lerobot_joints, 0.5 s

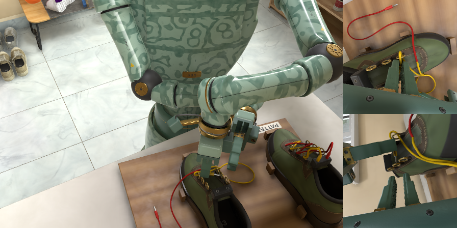R joints 41 -14 -70 78 -21 -114 22, 525 72 133, 95 -30 -9, -11 -3 -99, 14. L joints 88 12 -79 83 -145 108 111, 547 4 140, 20 -8 -98, -95 22 -21, 6. Torso joints 321. Base. Camera 1004 -92 862, -66 2 -75, 3 100 1
{"right_j1.pos": 40.7, "right_j2.pos": -14.3, "right_j3.pos": -69.9, "right_j4.pos": 78.5, "right_j5.pos": -20.8, "right_j6.pos": -114.2, "right_j7.pos": 22.5, "right_grip.pos": 13, "left_j1.pos": 87.8, "left_j2.pos": 11.8, "left_j3.pos": -79.0, "left_j4.pos": 82.6, "left_j5.pos": -144.6, "left_j6.pos": 108.0, "left_j7.pos": 110.7, "left_grip.pos": 6, "t1.pos": 320.7, "forward.pos": 0.0, "left.pos": 0.0, "turn_left.pos": 0.0}

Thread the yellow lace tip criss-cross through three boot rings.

{"right_j1.pos": 40.7, "right_j2.pos": -14.4, "right_j3.pos": -69.9, "right_j4.pos": 78.5, "right_j5.pos": -20.8, "right_j6.pos": -114.2, "right_j7.pos": 22.4, "right_grip.pos": 13, "left_j1.pos": 90.3, "left_j2.pos": 11.7, "left_j3.pos": -82.7, "left_j4.pos": 82.1, "left_j5.pos": -144.6, "left_j6.pos": 106.9, "left_j7.pos": 125.6, "left_grip.pos": 0, "t1.pos": 320.1, "forward.pos": 0.0, "left.pos": 0.0, "turn_left.pos": 0.0}
